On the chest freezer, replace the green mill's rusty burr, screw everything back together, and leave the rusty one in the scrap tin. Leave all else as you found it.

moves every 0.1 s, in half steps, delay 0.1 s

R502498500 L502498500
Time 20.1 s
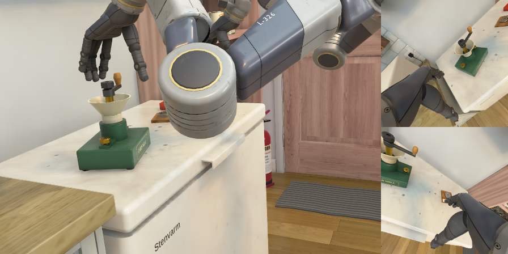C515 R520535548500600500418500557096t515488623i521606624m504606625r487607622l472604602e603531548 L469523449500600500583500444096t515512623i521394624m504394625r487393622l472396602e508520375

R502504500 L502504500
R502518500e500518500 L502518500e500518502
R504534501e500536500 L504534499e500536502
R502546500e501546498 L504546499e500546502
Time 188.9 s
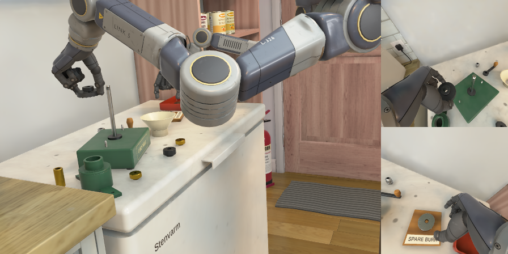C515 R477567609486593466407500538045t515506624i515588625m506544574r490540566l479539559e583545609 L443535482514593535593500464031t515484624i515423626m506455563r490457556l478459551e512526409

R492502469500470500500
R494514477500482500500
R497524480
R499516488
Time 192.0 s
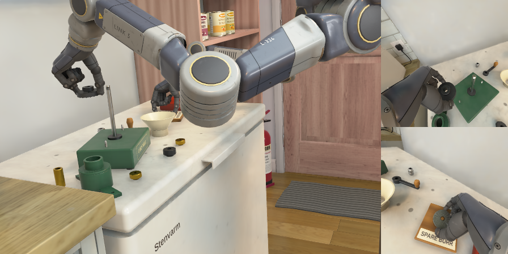C515 R475579600493593463402500519034t515513624i515579626m506544574r490540566l479539559e580549606 L443535482514593535593500464030t516484624i515423626m506455563r490457556l478459551e512526409

Rt501520497i502479496m500500497l501500497
R502496500t501521497i502479496m500500497r500500497l501501497
R502482500t502523496i503477495m500500497r500500497l501501498
R501464496m500500497r500500497l501501498
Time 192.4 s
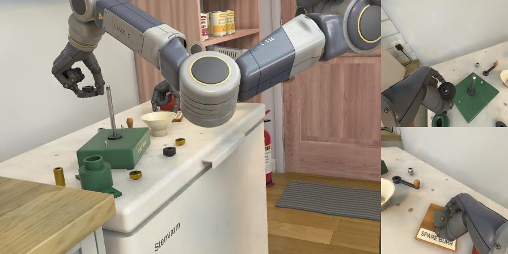C515 R475579600493593463402500519031t515514624i515577625m506544571r490540563l479540556e580549606 L443535482514593535593500464030t516484624i515423626m506455563r490457556l478459551e512526409

R498450484500498500500m500500497r500500497l500500498
R495444470500496500500m500500497r500500497l500500498
R489444447500494500500e475474508
R482446426500492500500m500500497r500501497l500501498e467472506 Lt501478496
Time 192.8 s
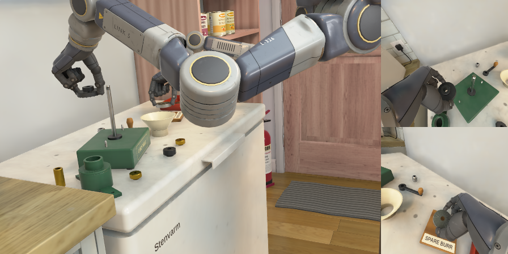C515 R474568595494593463401500517031t515515624i516577625m506544567r490540559l479540554e578546608 L443535482514593535593500464030t516484624i515423626m506455563r490457556l478459551e512526409

R479446417500492500500e455470503
R478444413500490500500m500500497l500501498e451470500
R476442413500490502500t503523496m500501498r499501499e445468495
R478442413500490502500e442466492
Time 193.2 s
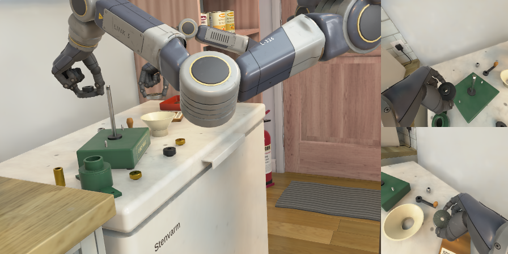C515 R469557577496593463400500510031t515515624i516577625m506544564r491541557l478541551e570540609 L443535482514593535593500464031t515484624i515423626m506455563r490457556l478459551e512526409

R478442413500490500500e441464488
R478444411498490500500r500502499e438462483
R478444413498492500500e437460479
R478444413500492500500e435458473
